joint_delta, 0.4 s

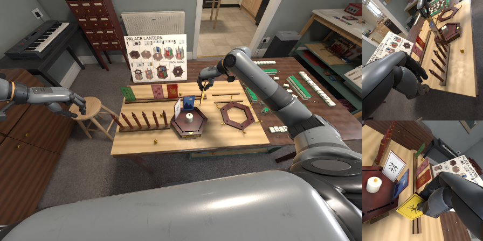R joints 30 53 -23 104 79 -70 -27, 595 -203 186, 5 3 -100, 48 88 5, 0, tips 16 39 123, 24 54 125, 6 54 124, -13 42 56. L joints -18 84 24 123 108 -66 -32, 451 348 265, 1 0 -100, -57 82 -1, 11, tips 16 -33 124, 25 -61 125, 6 -60 124, -13 -40 66. Torso joints 645. Base. Head -8 58. Camera 119 -10 646, 53 -8 -84, -14 -99 0

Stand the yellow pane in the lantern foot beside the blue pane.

R536499512469669360230500t504530485i499483493m500485492r500500500 L500500500500500500500499t500500500i500500500m500501500r500500499 B500500500
